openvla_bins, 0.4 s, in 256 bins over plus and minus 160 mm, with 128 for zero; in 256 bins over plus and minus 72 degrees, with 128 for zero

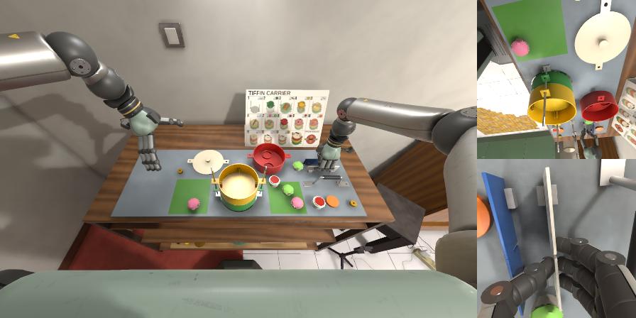R 397 36 782, -1 69 72, 0 72 -69, 0, tips 0 -9 144, 23 6 146, 0 6 146, -23 6 146. L -237 -45 559, 37 60 71, 25 -80 55, 126, tips 0 98 129, 23 -97 132, 0 -97 132, -23 -97 132. Base. Head 0 52. Camera 695, 0 -61 -79

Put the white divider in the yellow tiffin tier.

121 104 94 128 128 128 0 128 128 128 128 128 128 128 128 128 128 128 128 128 128 128 128 128 128 255 128 128 128 128 128 128 128 128 128 128 128 128 128 128 128 128 128
